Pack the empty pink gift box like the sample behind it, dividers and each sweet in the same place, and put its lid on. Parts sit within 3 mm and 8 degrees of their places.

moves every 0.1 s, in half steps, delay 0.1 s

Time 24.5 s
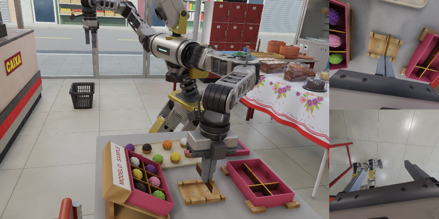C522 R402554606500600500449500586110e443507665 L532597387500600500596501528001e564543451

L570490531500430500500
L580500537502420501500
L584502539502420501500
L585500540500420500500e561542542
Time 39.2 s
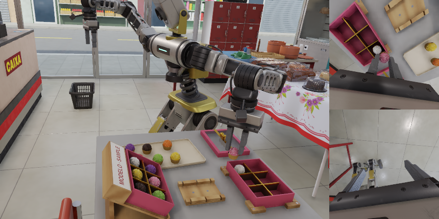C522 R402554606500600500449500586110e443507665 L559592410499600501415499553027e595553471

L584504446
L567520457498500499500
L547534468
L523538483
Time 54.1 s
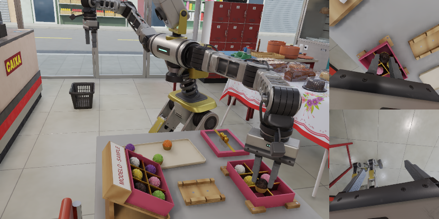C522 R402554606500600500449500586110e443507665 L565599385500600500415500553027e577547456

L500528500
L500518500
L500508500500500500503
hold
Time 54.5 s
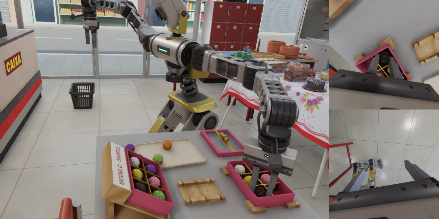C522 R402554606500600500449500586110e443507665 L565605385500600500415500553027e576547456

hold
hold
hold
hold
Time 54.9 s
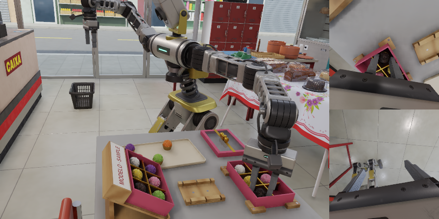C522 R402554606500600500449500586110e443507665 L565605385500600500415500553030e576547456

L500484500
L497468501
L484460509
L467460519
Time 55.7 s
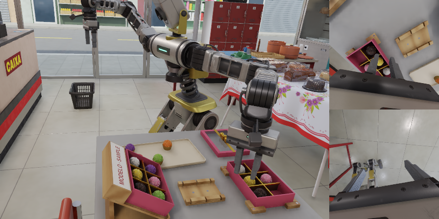C522 R402554606500600500449500586110e443507665 L553595391500600499415500553030e580547458

L412500548
L411500547502500501506
L411502547
L411502547
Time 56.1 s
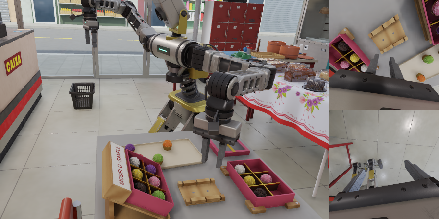C522 R402554606500600500449500586110e443507665 L533595402500600500415500553034e579547457

L412500548
L412500548
L413500546
L417502544
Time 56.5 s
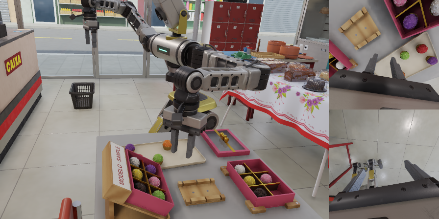C522 R402554606500600500449500586110e443507665 L514596413500600500415500553036e572546454

L440510531
L465520518
L486516508
hold
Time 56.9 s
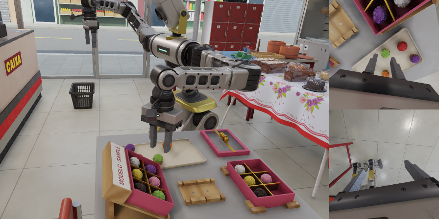C522 R402554606500600500449500586110e443507665 L500598420500600500415500553036e565547451

hold
hold
hold
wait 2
Re500500500 L500512500e500494500
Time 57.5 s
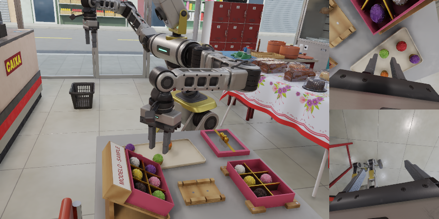C522 R402554606500600500449500586110e443507665 L500599420500600500415500553036e565547451

L499524497500500500497
L499526497
L500524500
L500516500
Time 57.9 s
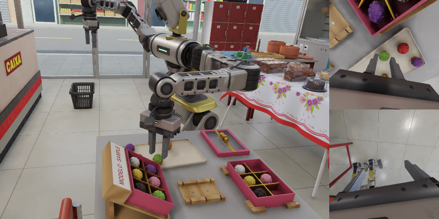C522 R402554606500600500449500586110e443507665 L500604420500600500415500553033e565547451

L500508500
hold
hold
L500500500500500500497
hold
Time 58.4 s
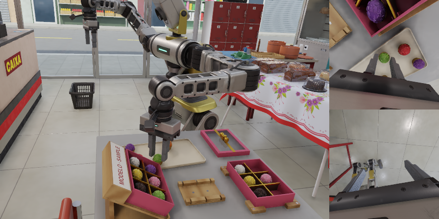C522 R402554606500600500449500586110e443507665 L500605420500600500415500553033e565547451

L500500500500500500497
hold
L500500500500500500497
hold
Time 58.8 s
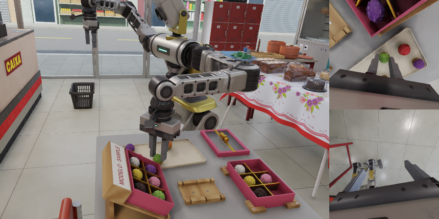C522 R402554606500600500449500586110e443507665 L500605420500600500415500553027e565547451

hold
hold
L500474500
L504448500
L525442491
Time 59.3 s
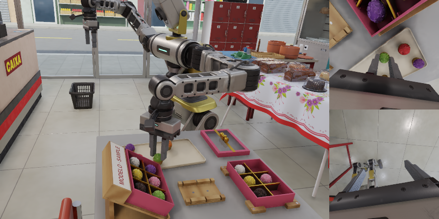C522 R402554606500600500449500586110e443507665 L500601420500600500415500553027e565546451

L550452479
L576472469
L593492462
L600500459
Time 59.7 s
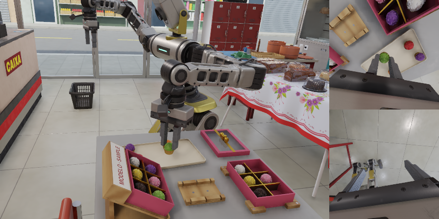C522 R402554606500600500449500586110e443507665 L513592414500600500415500553027e574546455

L600500459
L600500459
L600502459498500499500
L600500459
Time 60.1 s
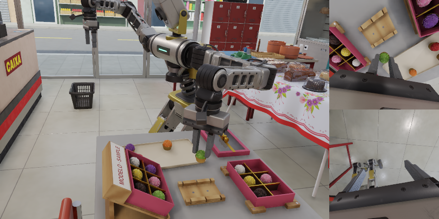C522 R402554606500600500449500586110e443507665 L532592406500600500415499553027e581547459

L600500459
L599500460e511506508
L599500460e504506502
L598500458e495500497
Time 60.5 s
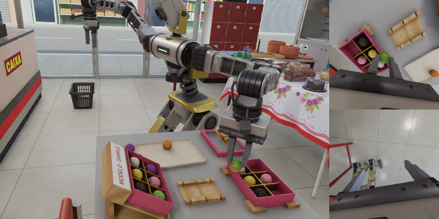C522 R402554606500600500449500586110e443508665 L557593396500600500415500553027e586548462

L595502458e487496491
L574518468e485498490
L551534478
L525540488
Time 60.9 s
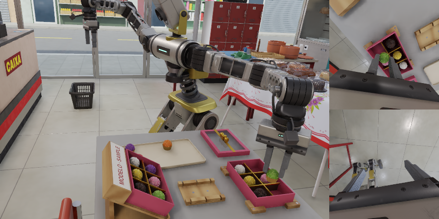C522 R402554606500600500449500586110e443507665 L575594389499600500415499553027e584547460

L506536497
L500530500
L500528500
L500518500
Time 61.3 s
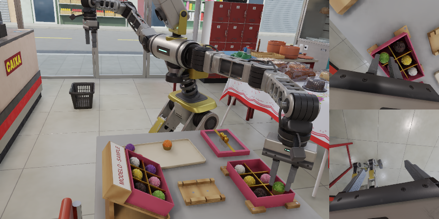C522 R402554606500600500449500586110e443507665 L578603388500600500415500553027e583548460

L498508499500500500503
hold
hold
hold
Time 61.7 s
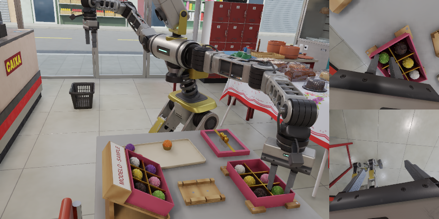C522 R402554606500600500449500586110e443507665 L578605388500600500415500553030e583548460

L500484500
L497466501
L484458509
L464460517
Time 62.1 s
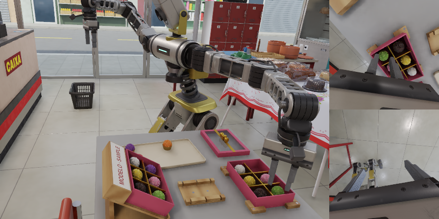C522 R402554606500600500449500586110e443507665 L577600388500600500415500553030e583547460

L437476527
Re499500502 L416492537e517508511
L408500543
L406500543
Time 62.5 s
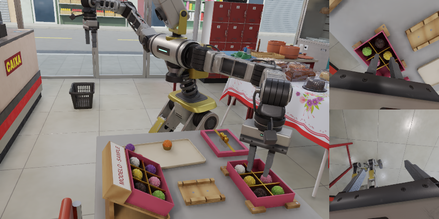C522 R402554606500600500449500586110e443507665 L559595396500600499415501553030e587548463

L406502543
L405500542
L406500543
L407500541502500501506
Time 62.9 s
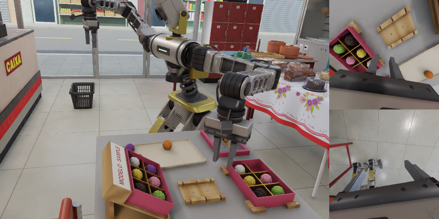C522 R402554606500600500449500586110e443507665 L539596405500600499415501553030e584548461

L407500541
L406500543
L406500543
L407500541
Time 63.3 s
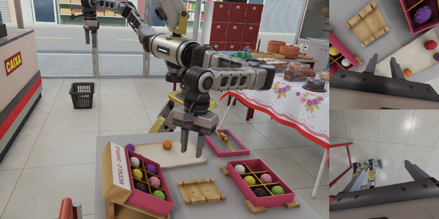C522 R402554606500600500449500586110e443507665 L520596413500600500415500553036e579547457

L407500541
L406500543
Re498500499 L406500543e437488477
L407500541
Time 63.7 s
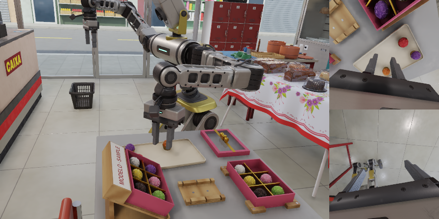C522 R402554606500600500449500586110e443507665 L500596423500600500415500553036e567546452

L408498539
L413504539
L435512528
L464520517
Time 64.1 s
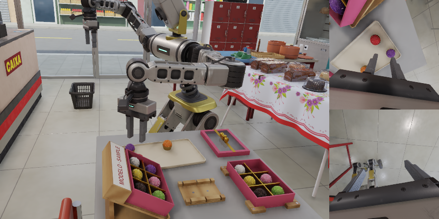C522 R402554606500600500449500586110e443507665 L479597432500600500415500553036e549544448

L485516506
hold
L500500500
hold
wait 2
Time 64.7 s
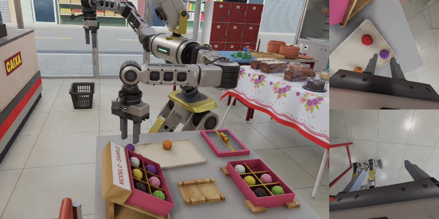C522 R402554606500600500449500586110e443507665 L477599433500600500415500553036e548545447

hold
L500512500
L500524500500500500497
L500528500
L500522500
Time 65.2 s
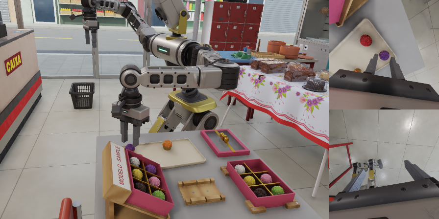C522 R402554606500600500449500586110e443507665 L477603433500600500415500553033e548546447

L500514500
L500508500
hold
hold
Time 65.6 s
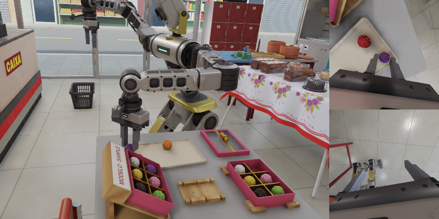C522 R402554606500600500449500586110e443507665 L477605433500600500415500553033e547546447

L500500500500500500497
L500500500500500500496
hold
L500500500500500500497
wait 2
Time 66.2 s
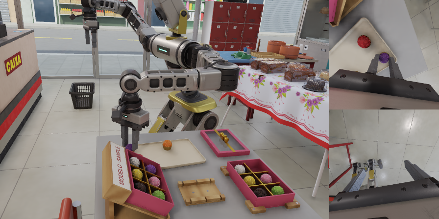C522 R402554606500600500449500586110e443507665 L477605433500600500415500553027e547547447

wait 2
L500474500
L504448500
L528442495
L554452488
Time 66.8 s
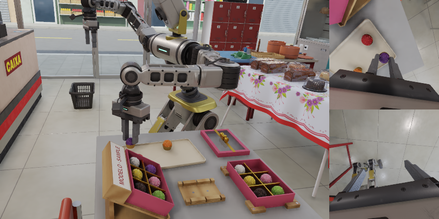C522 R402554606500600500449500586110e443507665 L478598433500600500415500553027e548545447

L582472483
L599490481
L605500478
L605502478
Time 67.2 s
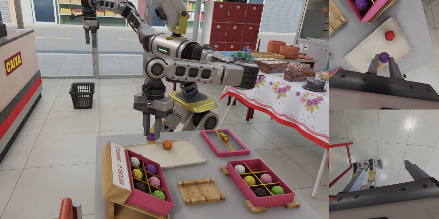C522 R402554606500600500449500586110e443507665 L500593428500600500415500553027e568546452

L605500478
L605500478
L605500478
Re500500500 L605500478e560516544
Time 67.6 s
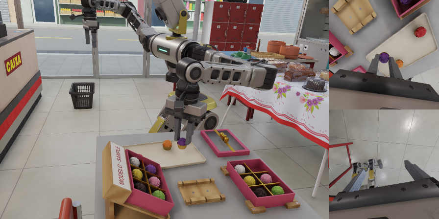C522 R402554606500600500449500586110e443507665 L520593424500600500415500553027e581547458

L605500478
L605502478
L607500478
L605500478
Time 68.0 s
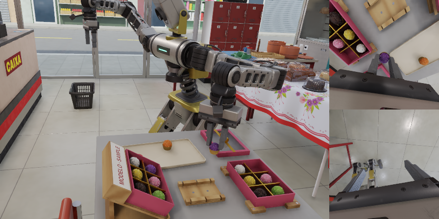C522 R402554606500600500449500586110e443507665 L544593419500600500415500553027e593550468

L605500478e529508534
L601502477e524512531
L580518482
L556536489
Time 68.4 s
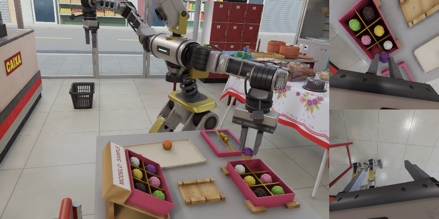C522 R402554606500600500449500586110e443507665 L568594414499600500415499553027e601552477

L529540493
L508534498
L500530500
L500528500
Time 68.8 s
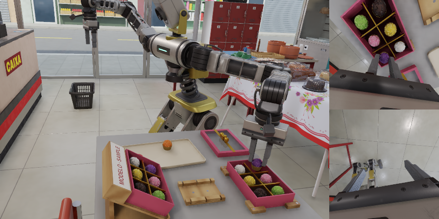C522 R402554606500600500449500586110e443507665 L572602413500600500415500553027e602552479

L498518499
L498508499500500500503
hold
hold
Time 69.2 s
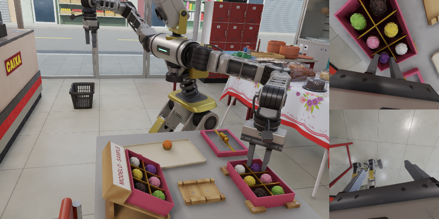C522 R402554606500600500449500586110e443507665 L572605413500600500415500553030e602552478

hold
L499484502
L500466504500498500500e503504506
L495454518498492499500e505504507
L487454536500482500500e514502521
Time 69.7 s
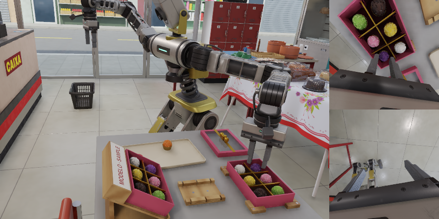C522 R402554606500600500449500586110e443507665 L572600414500600500414500552030e602552479

L480472566500464500500e526484539
L473492592500450500500e535486558
L466498604502446501500
L465500606502446501500e528486558
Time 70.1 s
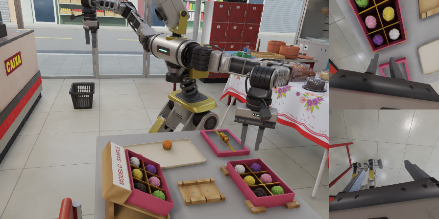C522 R402554606500600500449500586110e443507665 L568595427501600499404501529030e607551487

L465502606502446501500e525482559
L468502601502448501500e518494551
L475510575502460501500
L484518546502474501500
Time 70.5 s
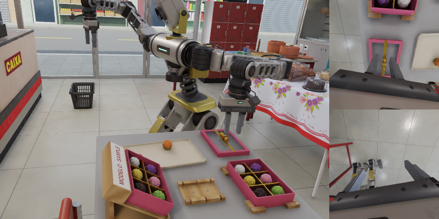C522 R402554606500600500449500586110e443507665 L560595452501600499401501486030e613549501

L492514523
hold
hold
hold
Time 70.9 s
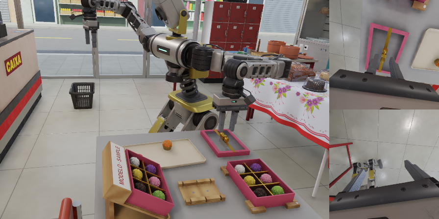C522 R402554606500600500449500586110e443507665 L558597456500600500403500478030e613548503

hold
L501516498
L502534496
L501540498
L500534500e501512503
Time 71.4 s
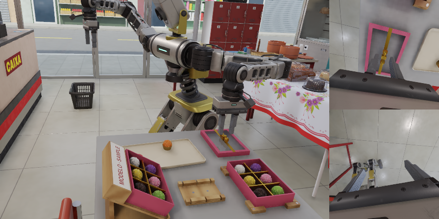C522 R402554606500600500449500586110e443507665 L559602456500600500402500478030e613549503

L500520500e501512503
Le500502500
hold
L500500500500500500491
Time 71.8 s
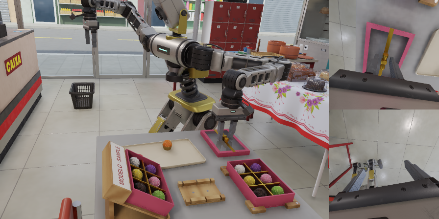C522 R402554606500600500449500586110e443508665 L559606456500600500402500478030e613550503

L500500500
hold
hold
L500500500500500500479
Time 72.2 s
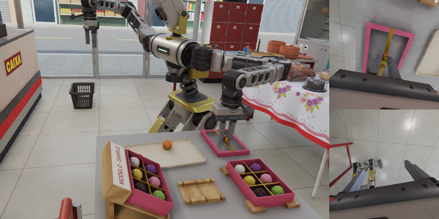C522 R402554606500600500449500586110e443507665 L559606456500600500402500478021e613550503

hold
hold
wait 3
L500464500
L500432496
